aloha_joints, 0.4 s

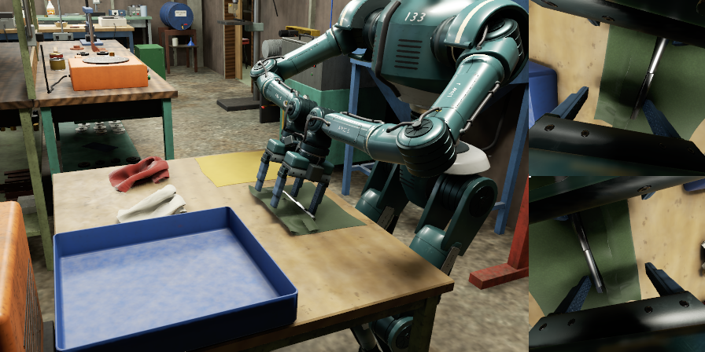R joints 59 28 -92 113 41 -85 -2, 390 -62 34, 30 -1 -95, 95 1 30, 96. L joints 59 25 -92 111 40 -86 -2, 395 45 35, 32 0 -95, -95 1 -32, 96. Torso joints 434. Base. Camera 873 958 518, -37 -85 -37, -92 40 2
[1.033, 0.439, -1.601, 1.939, 0.698, -1.499, -0.033, 0.88, 1.036, 0.490, -1.608, 1.973, 0.712, -1.489, -0.038, 0.87, 0.434, 0.000, 0.000, 0.000]

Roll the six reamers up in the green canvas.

[1.034, 0.439, -1.599, 1.926, 0.700, -1.491, -0.043, 0.88, 1.038, 0.489, -1.605, 1.963, 0.717, -1.484, -0.047, 0.87, 0.434, 0.000, 0.000, 0.000]
